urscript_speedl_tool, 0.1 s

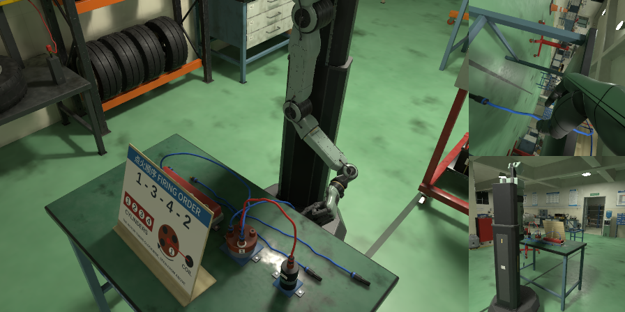R 278 1241 1081, -90 39 -16, 16 -4 -99, 21, tips 19 28 149, 20 84 150, 8 53 90, -13 49 80. Base. Camera 1920, -1 64 77, 100 1 0

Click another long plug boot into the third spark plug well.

speedl(in_tool([0.081, -0.008, 0.048, -0.04, -0.12, -0.06]), a=5)
rq_move(207)
set_thumb([0.000, 0.000, 0.000])
set_index([0.000, 0.000, 0.000])
set_middle([0.000, 0.000, 0.000])
set_ring([0.000, 0.000, 0.000])
set_base([0.000, 0.000, 0.00])
